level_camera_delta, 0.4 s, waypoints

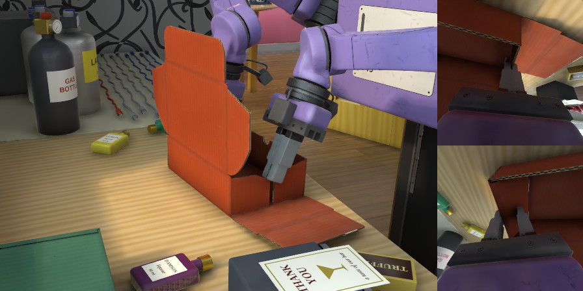R -24 325 915, -27 96 3, 51 17 -84, 32. L 91 327 728, -36 90 -25, 58 0 -81, 2. Base. Camera 1119, 0 36 93, 100 0 0

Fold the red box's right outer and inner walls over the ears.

R497503501514500508498 L500509500501500498498 B500500500
